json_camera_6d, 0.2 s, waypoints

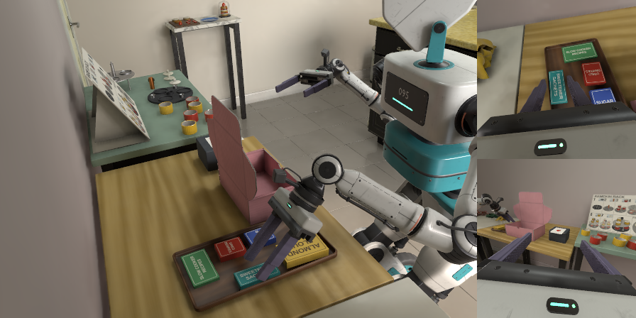R 199 -253 1480, -74 44 -51, -65 -24 72, 128. L 39 230 869, -56 81 17, -37 -42 83, 54. Base. Camera 673, -8 -87 -49
{"right": {"position": [0.199, -0.253, 1.480], "rotation": [-0.195, -0.865, -0.463, -0.649, -0.240, 0.722], "gripper": 0.128}, "left": {"position": [0.039, 0.230, 0.869], "rotation": [-0.743, -0.397, -0.539, -0.372, -0.425, 0.825], "gripper": 0.054}, "base": [0.000, 0.000, 0.000]}

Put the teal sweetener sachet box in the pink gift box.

{"right": {"position": [0.199, -0.253, 1.480], "rotation": [-0.195, -0.865, -0.463, -0.649, -0.240, 0.722], "gripper": 0.128}, "left": {"position": [0.039, 0.238, 0.874], "rotation": [-0.742, -0.398, -0.539, -0.371, -0.425, 0.825], "gripper": 0.054}, "base": [0.000, 0.000, 0.000]}
